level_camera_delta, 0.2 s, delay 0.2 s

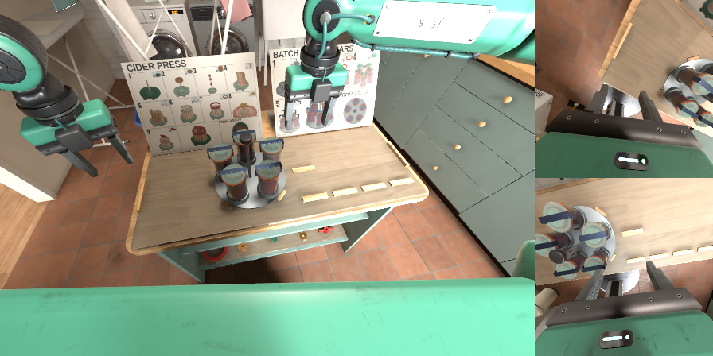R 94 295 391, 0 100 0, 98 0 20, 81. L -328 312 272, 0 100 0, 85 0 52, 57. Camera 541, 0 80 60, 100 0 0

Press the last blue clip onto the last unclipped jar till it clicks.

done
